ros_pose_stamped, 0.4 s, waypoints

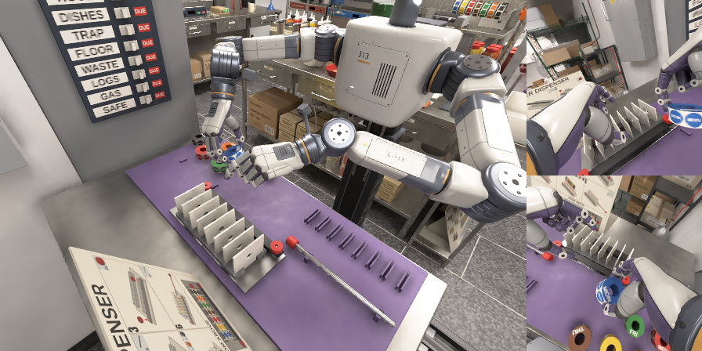R 577 -137 158, -22 33 -92, 97 9 -21, 51, tips 15 13 124, 24 79 125, 6 80 125, -10 42 56, -22 42 51. L 637 -20 178, 35 -48 -81, -86 19 -48, 46, tips 15 -5 124, 15 -88 125, 6 -44 74, -10 -40 66, -21 -39 60. Base. Camera 930 323 568, -55 -53 -65, -71 70 4
right_pose: {position: {x: 0.5765, y: -0.1369, z: 0.1584}, orientation: {x: -0.672, y: -0.712, z: -0.044, w: 0.200}}
right_gripper: {position: 0.0511}
right_thumb: {thumb_x: 0.0148, thumb_y: 0.0132, thumb_z: 0.1244}
right_index: {index_x: 0.0239, index_y: 0.0790, index_z: 0.1250}
right_middle: {middle_x: 0.0062, middle_y: 0.0798, middle_z: 0.1252}
right_ring: {ring_x: -0.0104, ring_y: 0.0424, ring_z: 0.0559}
right_little: {little_x: -0.0220, little_y: 0.0416, little_z: 0.0509}
left_pose: {position: {x: 0.6370, y: -0.0202, z: 0.1781}, orientation: {x: -0.555, y: 0.771, z: -0.312, w: 0.002}}
left_gripper: {position: 0.0459}
left_thumb: {thumb_x: 0.0150, thumb_y: -0.0050, thumb_z: 0.1245}
left_index: {index_x: 0.0152, index_y: -0.0882, index_z: 0.1254}
left_middle: {middle_x: 0.0061, middle_y: -0.0437, middle_z: 0.0743}
left_ring: {ring_x: -0.0096, ring_y: -0.0401, ring_z: 0.0662}
left_little: {little_x: -0.0213, little_y: -0.0388, little_z: 0.0596}
base: {forward: 0.0000, left: 0.0000, turn_left: 0.000}

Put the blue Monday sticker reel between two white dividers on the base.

right_pose: {position: {x: 0.5917, y: -0.1273, z: 0.1937}, orientation: {x: -0.749, y: -0.598, z: -0.062, w: 0.278}}
right_gripper: {position: 0.0370}
right_thumb: {thumb_x: 0.0158, thumb_y: 0.0265, thumb_z: 0.1233}
right_index: {index_x: 0.0235, index_y: 0.0737, index_z: 0.1244}
right_middle: {middle_x: 0.0061, middle_y: 0.0730, middle_z: 0.1242}
right_ring: {ring_x: -0.0106, ring_y: 0.0426, ring_z: 0.0557}
right_little: {little_x: -0.0216, little_y: 0.0416, little_z: 0.0507}
left_pose: {position: {x: 0.6190, y: -0.0451, z: 0.1885}, orientation: {x: -0.654, y: 0.665, z: -0.357, w: -0.052}}
left_gripper: {position: 0.0457}
left_thumb: {thumb_x: 0.0149, thumb_y: -0.0049, thumb_z: 0.1243}
left_index: {index_x: 0.0153, index_y: -0.0882, index_z: 0.1253}
left_middle: {middle_x: 0.0058, middle_y: -0.0439, middle_z: 0.0740}
left_ring: {ring_x: -0.0097, ring_y: -0.0401, ring_z: 0.0658}
left_little: {little_x: -0.0211, little_y: -0.0389, little_z: 0.0594}
base: {forward: 0.0000, left: -0.0003, turn_left: 0.000}
